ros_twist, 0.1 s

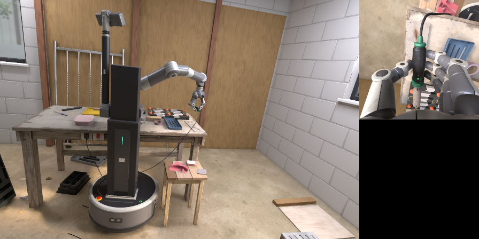R 259 -580 196, 0 0 -100, -29 96 0, 26, tips 0 -26 175, 30 23 177, 0 23 177, -30 23 177. Base. Camera -1557 -324 600, 96 -6 -28, -3 -99 11

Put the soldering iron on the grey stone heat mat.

twist: {linear: {x: -0.036, y: -0.038, z: -0.152}, angular: {x: 0.00, y: 0.00, z: 0.00}}
gripper: {position: 0.011}
thumb: {thumb_x: 0.000, thumb_y: 0.000, thumb_z: 0.000}
index: {index_x: 0.000, index_y: 0.000, index_z: 0.000}
middle: {middle_x: 0.000, middle_y: 0.000, middle_z: 0.000}
ring: {ring_x: 0.000, ring_y: 0.000, ring_z: 0.000}
cmd_vel: {linear: {x: 0.000, y: 0.000}, angular: {z: 0.00}}
